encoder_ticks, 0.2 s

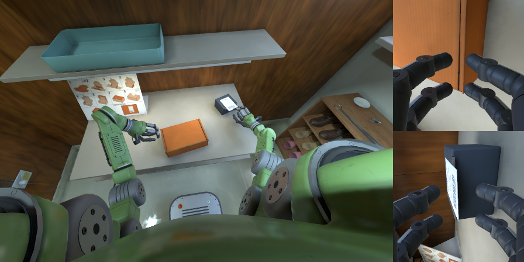R joints 39 -6 63 6 111 -66 84, 625 -365 81, 92 33 -21, -20 -7 -98, 36, tips 18 -26 146, 18 26 147, -18 27 147, -18 -26 147. L joints 15 -12 52 77 152 152 37, 480 166 147, 9 -52 -85, -14 84 -53, 13, tips 18 15 147, 18 -14 147, -18 -14 146, -18 14 147. Torso joints 747. Base. Camera 100 -10 778, 51 -7 -86, -14 -99 0
2487,1983,2762,2118,3315,1295,3001,36,18,-26,146,18,26,147,-18,27,147,-18,-26,147,2218,1906,2636,2919,3780,3772,2467,13,18,15,147,18,-14,147,-18,-14,146,-18,14,147,747,0,0,2048

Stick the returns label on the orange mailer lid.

2466,2019,2723,2117,3321,1318,2987,36,18,-26,146,18,27,147,-18,27,147,-18,-26,146,2217,1907,2635,2919,3781,3772,2467,14,18,15,147,18,-15,147,-18,-14,147,-18,15,147,747,0,0,2048
